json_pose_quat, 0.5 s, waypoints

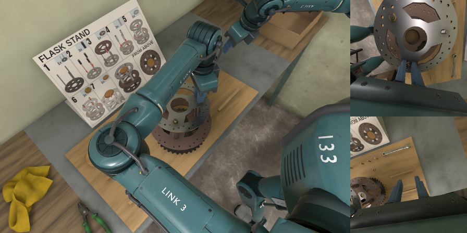R 460 -272 213, 37 -3 -93, -10 -99 -1, 32. L 414 -54 193, -1 0 -100, 87 -50 -1, 14. Base. Camera 186 280 724, 38 -37 -85, -74 -67 -3
{"right": {"position": [0.460, -0.272, 0.213], "rotation": [0.007, 0.981, -0.051, 0.189], "gripper": 0.032}, "left": {"position": [0.414, -0.054, 0.193], "rotation": [0.003, -0.865, -0.502, 0.004], "gripper": 0.014}, "base": [0.000, 0.000, 0.000]}

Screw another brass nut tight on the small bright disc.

{"left": {"position": [0.414, -0.055, 0.193], "rotation": [0.002, -0.999, 0.039, 0.002], "gripper": 0.000}}
